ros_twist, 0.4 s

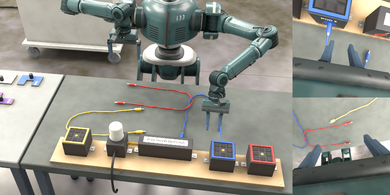R 385 -158 303, 0 0 -100, 0 -100 0, 110. L 575 240 100, 46 -2 -89, -3 -100 0, 36. Base. Camera 1657 130 1185, -75 -12 -65, -14 99 -2

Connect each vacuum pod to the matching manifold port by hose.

right_twist: {linear: {x: 0.000, y: 0.000, z: 0.000}, angular: {x: 0.00, y: 0.00, z: 0.00}}
right_gripper: {position: 0.110}
left_twist: {linear: {x: -0.113, y: -0.201, z: -0.046}, angular: {x: 0.00, y: 0.02, z: -0.09}}
left_gripper: {position: 0.036}
cmd_vel: {linear: {x: 0.000, y: 0.000}, angular: {z: 0.000}}
